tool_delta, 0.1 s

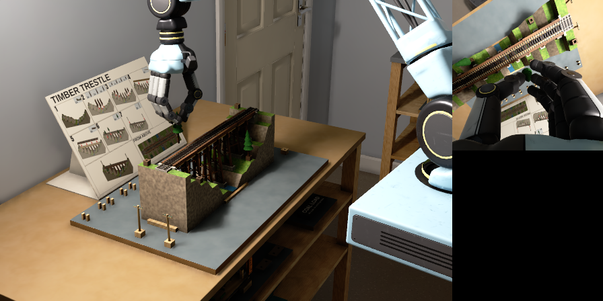R -126 592 1507, 4 98 -17, -87 -5 -48, 9, tips 0 -16 176, 30 12 177, 0 16 179, -30 11 178. Base. Camera 834, 0 42 91, 100 1 0

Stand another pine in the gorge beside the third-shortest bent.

R507517536499500500491t500503499i500500500m500495499r500500500
